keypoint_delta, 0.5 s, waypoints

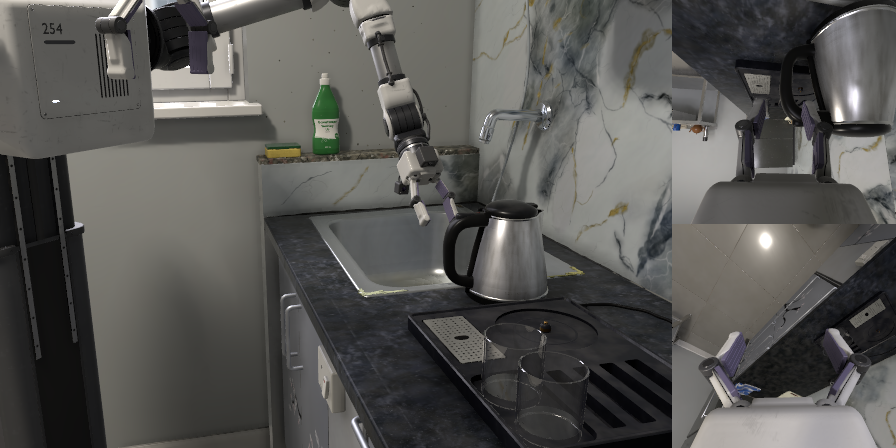R -172 31 664, 0 100 0, 52 0 85, 96. L 188 313 1166, 25 72 -65, 94 -1 35, 48. Camera 470, 0 27 96, 100 1 0

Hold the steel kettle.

R500500499 L517535513481484468475481486
